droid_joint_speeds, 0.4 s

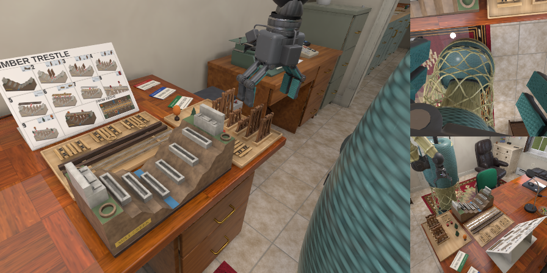R joints 169 11 30 141 -26 -38 61, 422 -89 286, 0 1 -100, -20 -98 -1, 112. Torso joints 587. Base. Camera 111 330 525, 64 -50 -58, -59 -81 4

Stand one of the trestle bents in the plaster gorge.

[-0.09, 0.18, 0.00, -0.10, -0.22, -0.16, -0.20, 0.11, 0.000, 0.000, 0.000, -0.002]
